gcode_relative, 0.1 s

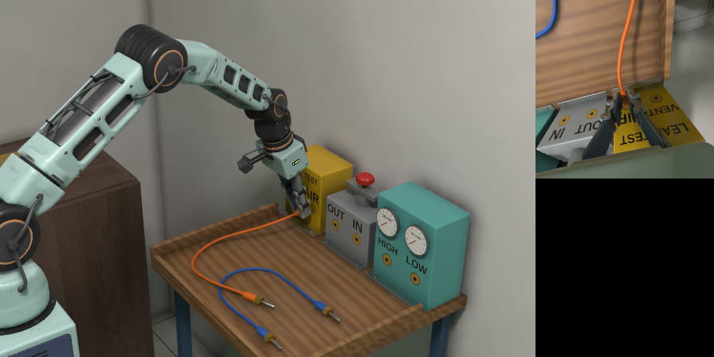R 713 129 70, 33 0 -95, 0 100 0, 14. Base. Camera -257 -1127 999, 51 72 -48, 82 -58 0

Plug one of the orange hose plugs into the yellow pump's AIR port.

G91 G1 X0.7 Y0.1 Z-0.1 A-0.1 B0.1 C0.0 S0.0
